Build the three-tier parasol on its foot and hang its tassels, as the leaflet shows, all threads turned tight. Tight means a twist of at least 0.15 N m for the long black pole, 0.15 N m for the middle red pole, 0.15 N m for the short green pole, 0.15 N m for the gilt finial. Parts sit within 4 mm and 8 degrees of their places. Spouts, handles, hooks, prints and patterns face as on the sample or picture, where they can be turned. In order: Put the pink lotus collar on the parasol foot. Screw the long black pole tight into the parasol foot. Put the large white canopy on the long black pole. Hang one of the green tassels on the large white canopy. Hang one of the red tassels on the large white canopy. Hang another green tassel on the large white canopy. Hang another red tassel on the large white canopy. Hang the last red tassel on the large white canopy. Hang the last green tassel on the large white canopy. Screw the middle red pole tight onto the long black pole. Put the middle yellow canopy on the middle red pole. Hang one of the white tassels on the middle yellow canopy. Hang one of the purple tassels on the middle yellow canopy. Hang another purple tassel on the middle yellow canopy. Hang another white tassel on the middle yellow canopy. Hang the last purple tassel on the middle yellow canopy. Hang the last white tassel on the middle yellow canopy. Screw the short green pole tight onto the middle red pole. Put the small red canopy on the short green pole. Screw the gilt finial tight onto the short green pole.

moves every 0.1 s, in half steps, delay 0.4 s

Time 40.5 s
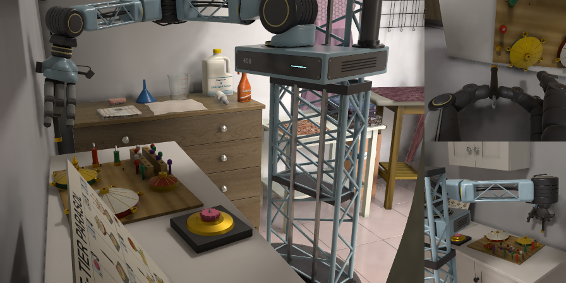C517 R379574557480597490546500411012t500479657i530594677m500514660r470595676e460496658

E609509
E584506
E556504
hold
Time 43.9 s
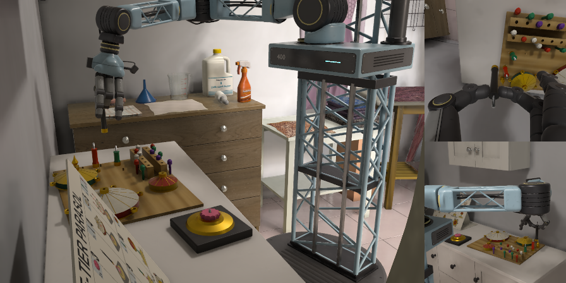C517 R409574580480597490546500411012t500479658i530594677m500514659r470595676e490496681

E314485
E310484
E310485
E315485
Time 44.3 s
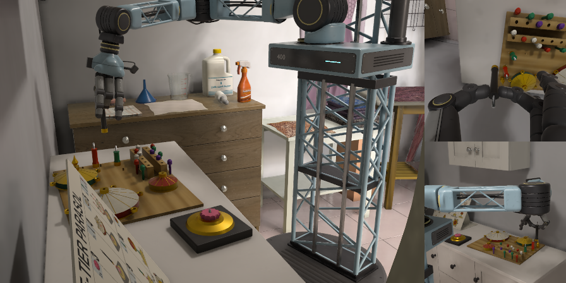C517 R409574580480597490546500411012t500479658i530594677m500514659r470595676e490496681

E325486
E339487
E356488
E377490
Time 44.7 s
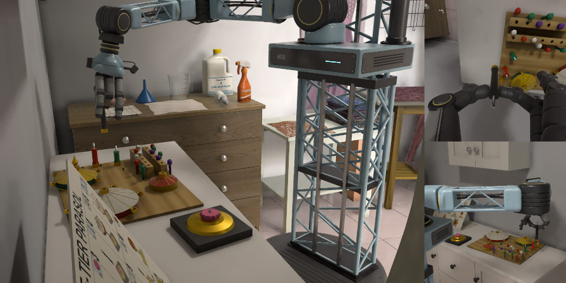C517 R409574580480597490546500411012t500479658i530594677m500514659r470595676e490496681

E401492
E428494
E455496
hold
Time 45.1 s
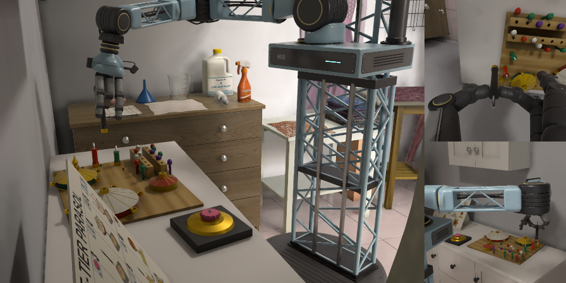C517 R409574580480597490546500411012t500479658i530594677m500514659r470595676e490496681

hold
hold
hold
hold
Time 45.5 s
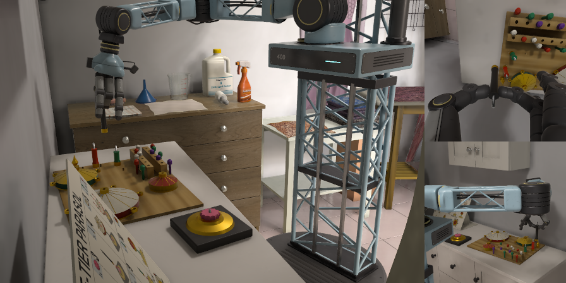C517 R409574580480597490546500411012t500479658i530594677m500514659r470595676e490496681

hold
R498476499504500493500
R501454494509500484500e477466467
R515446469511498481500e466462450
R535464444511494481500e462468440
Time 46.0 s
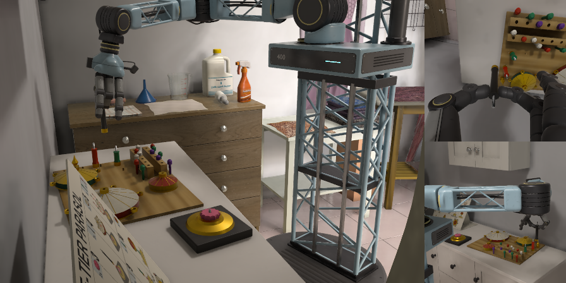C517 R409574580480597490546500411012t500479658i530594677m500514659r470595676e490496681

R552484421511494481500e458476431
R559498409510494482500e457488429
R563510405505492491500e465498440
R564512407498492504500e479502463
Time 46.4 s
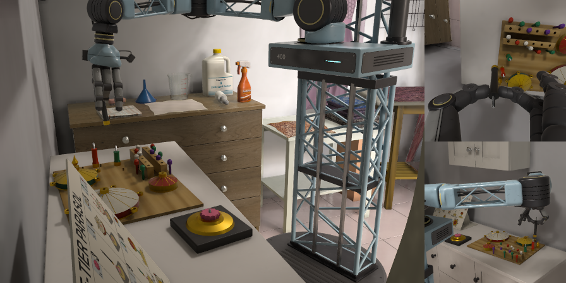C517 R411566577490599494547500412012t500479658i530594677m500514659r470595676e486491676

R567510411489492517500e494506490
R568508409482492524500e498512499
R568510409486492517500e491510484
R567510407493492508500e477508455
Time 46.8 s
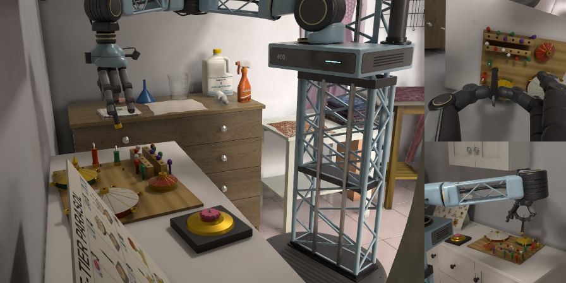C517 R423566559498600499552500414012t500479658i530594677m500514659r470595676e478488663

R562512406501492498500e467508432
R562510406505492491500e463504414
R561510408507492488500e464504403
R562510406507492488500e467504398
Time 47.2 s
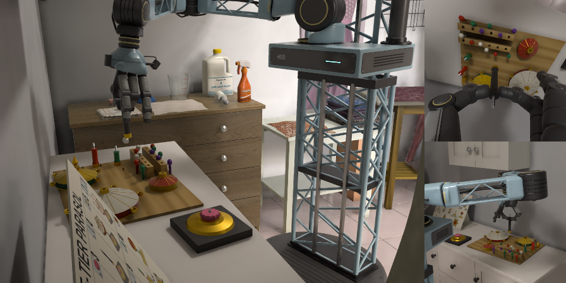C517 R436568541486599491556500417012t500479658i530594677m500514659r470595676e476489659

R562510406508492489500e470506400
R562510406508492490500e474506393
R562510406508492490500e479512393
R562510406505492491500e484510391
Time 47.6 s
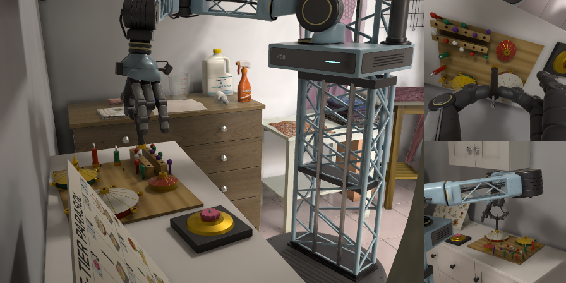C517 R449570522491599494560500420012t500479658i530594677m500514659r470595676e469490643

R564510407503492495500e489510398
R562510406501492498500e494510403
R564510407498492499500e498512403
R563510409498492499500e503506403
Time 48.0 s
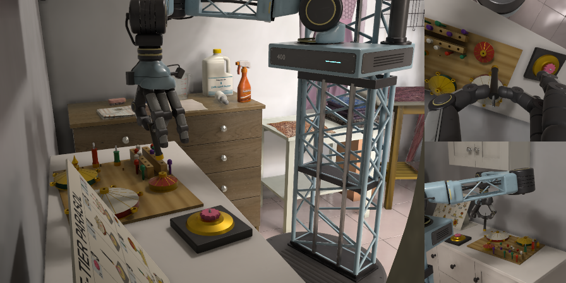C517 R461572503498600499565500424012t500479658i530594677m500514659r470595676e464491621

R565512410498492499500e506508405
R563510409499492502500e510508403
R560510412499492502500e513510405
R555508421e515514415
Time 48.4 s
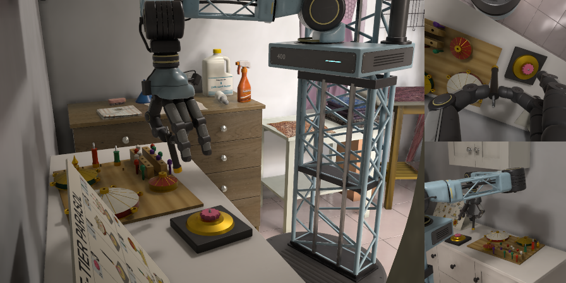C517 R474575484500600500569500427012t500479658i530594677m500514659r470595676e462493600

R541506441498496499500
R528504461498496499500
R514502483
R504500493
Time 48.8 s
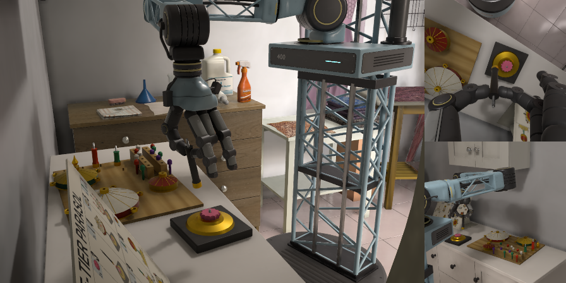C517 R487577466500600500573500431012t500479658i530594677m500514659r470595676e464495580

hold
hold
hold
hold
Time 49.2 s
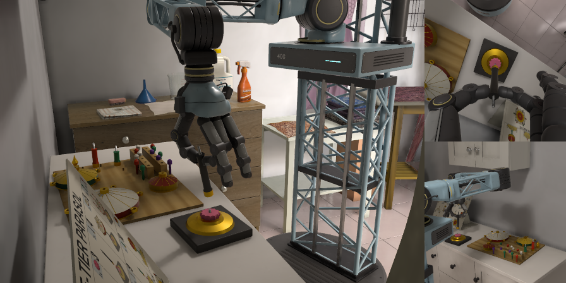C517 R492578458500600500574500433012t500479658i530594677m500514659r470595676e466496570

hold
R509516509492500510500
R518532517483500518500e493504530
R524536522479500523500e489506544
R521528520478500520500e491506538
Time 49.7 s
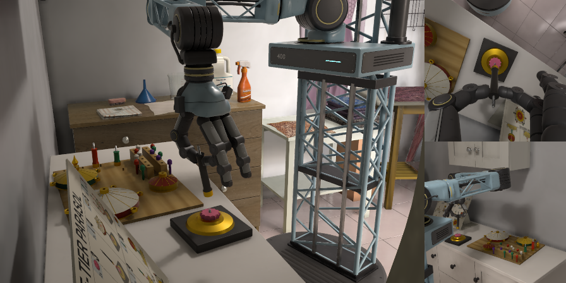C517 R492578458500600500574500433012t500479658i530594677m500514659r470595676e466496571

R512514511486500513500e495500522
R506504506e498498508
Re500506500
hold
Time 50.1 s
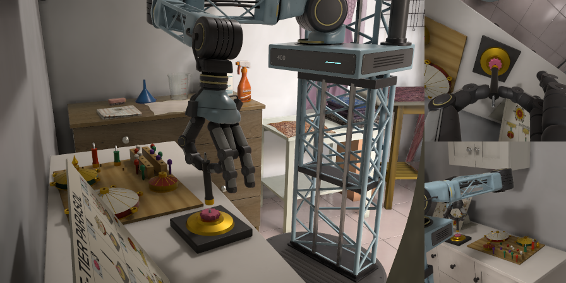C517 R495584461488599489574501432012t500479658i530594677m500514659r470595676e465496575

hold
hold
hold
hold
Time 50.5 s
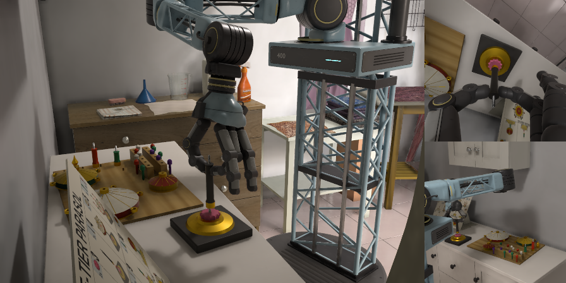C517 R496585462484598485574501432012t500479658i530594677m500514659r470595676e465497578

R498502499
R499504497
R500508500
R502510501
R500512500
R500508500
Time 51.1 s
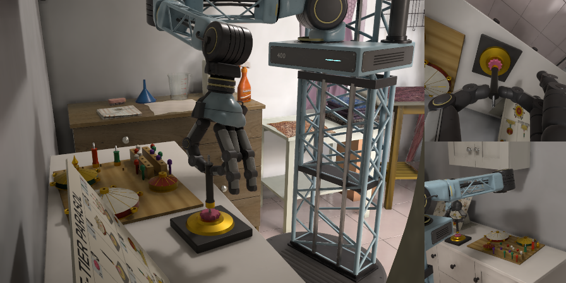C517 R495585462484598485574501432012t500479658i530594677m500514659r470595676e465497578

hold
hold
hold
R499504502517500482500t500505498m500492497
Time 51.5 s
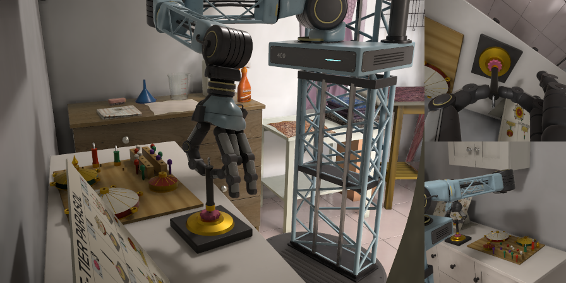C517 R495587462484598485574501432012t500479657i530594677m500514659r470595676e465498578

R499504502531504469500e507520463
R499502497525532470500
R500502500510564485500m500491496e503516481
R499500502502582496500
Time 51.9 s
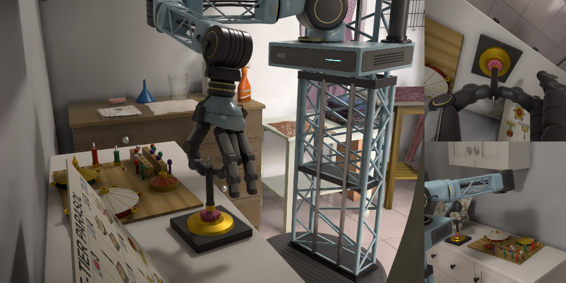C517 R496587462485598485574501432012t500479657i530594677m500514659r470595676e465498578

R497502501500586500500e499504502
R496502498500586500500
R498502499501586498500e499504502
R497498501501586498500e500504500
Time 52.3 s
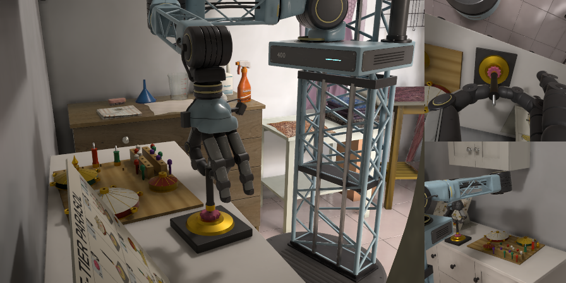C517 R496587462500600500552500414012t500479657i530594677m500514659r470595676e466500573

R497500501501584498500e499506502
R497498501500584500500e499502502
R499498502500584500500
R498498504500584500500e499500502
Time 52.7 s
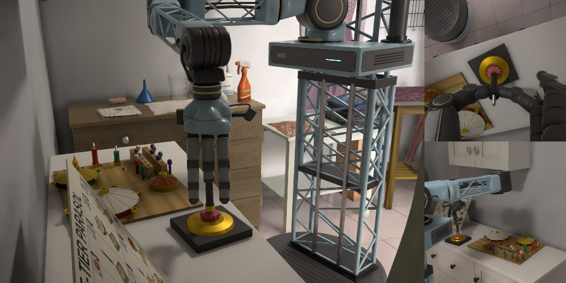C517 R495587462500600500493500400012t500479658i530594677m500514659r470595676e466500573

R498500504500584500500e499502502
R499500502500586500500e499508506
R499500502500586500500
R499500502501584498500e500502500
